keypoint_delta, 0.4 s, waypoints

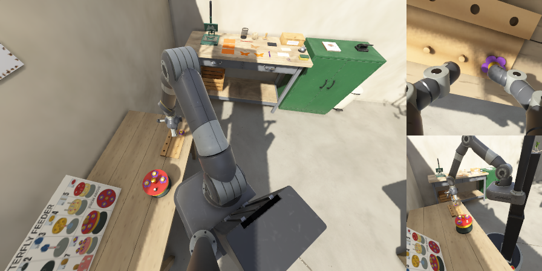R -206 844 573, 0 100 2, -5 -2 100, 33, tips 0 -30 176, 30 124 157, 0 27 178, -30 125 157. Base. Camera 943, 0 85 53, 100 0 0

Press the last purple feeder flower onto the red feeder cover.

R528519539499501500500501500t500501500i500500500m500500500r500500500 B500500500
